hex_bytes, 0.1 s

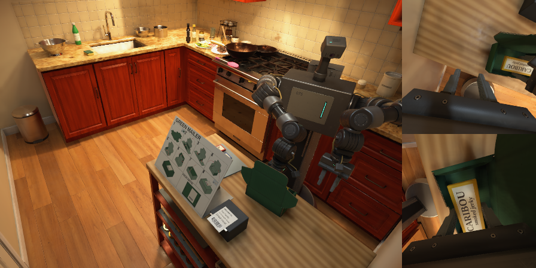R 356 833 780, 0 100 0, -70 -1 -72, 54. L 521 726 680, -13 98 -13, -72 0 70, 40. Base. Camera 924, 2 58 81, 100 -3 0

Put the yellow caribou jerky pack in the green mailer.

80080080080080080090B800800800800800800A32800800800
